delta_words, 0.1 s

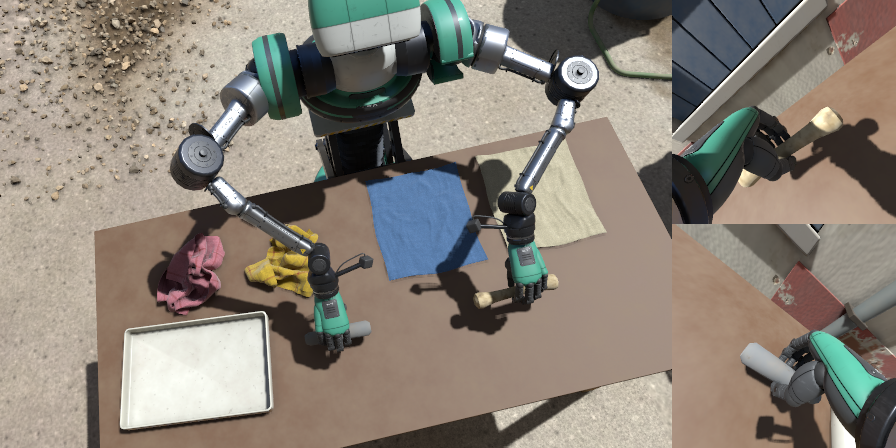R -77 1298 314, 2 99 -11, 19 -11 -98, 31, tips 16 23 124, 21 70 125, 4 70 125, -13 70 121, -28 66 109. L 331 1256 394, 4 97 -24, -18 24 95, 24, tips 15 -26 124, 21 -65 125, 4 -65 125, -13 -65 122, -27 -64 109. Base. Camera 2154, -6 91 42, 100 7 0

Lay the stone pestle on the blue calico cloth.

R left 1 up 20 away 15 tipaway 0 close 15t499527491i499483495m501491498r500497499l500500500 L left 20 down 1 away 13 ccw 1 close 15t499482495i499511497m500503499r500503499 B500500500
